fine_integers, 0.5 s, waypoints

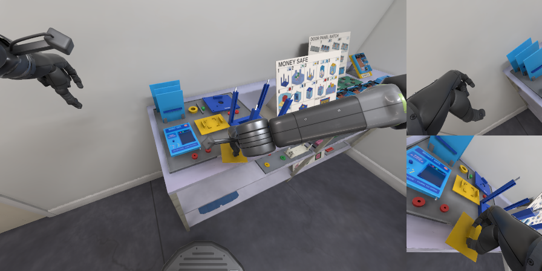R 469 -114 66, 7 -12 -99, 100 5 6, 16, tips 15 24 124, 15 66 125, 7 45 63, -10 43 56, -22 42 51. L 500 347 274, 24 9 -97, -91 -33 -26, 40, tips 15 -9 125, 15 -85 125, 6 -44 74, -10 -40 66, -21 -39 59. Base. Head 0 38. Camera 156 2 471, 68 0 -73, 0 -100 0
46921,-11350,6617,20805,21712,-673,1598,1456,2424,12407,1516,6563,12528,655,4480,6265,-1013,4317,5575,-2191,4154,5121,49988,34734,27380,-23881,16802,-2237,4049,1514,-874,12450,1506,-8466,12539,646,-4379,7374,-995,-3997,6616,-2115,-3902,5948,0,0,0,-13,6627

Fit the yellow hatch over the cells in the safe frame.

46029,-17713,7346,16340,25269,-284,63,1630,4122,11965,1786,4782,11982,656,4483,6257,-1026,4347,5549,-2130,4074,5147,49962,34685,27360,-23879,16797,-2227,4038,1507,-898,12451,1509,-8402,12537,647,-4379,7383,-997,-3999,6570,-2088,-3894,5952,-1,1,1,-10,6628
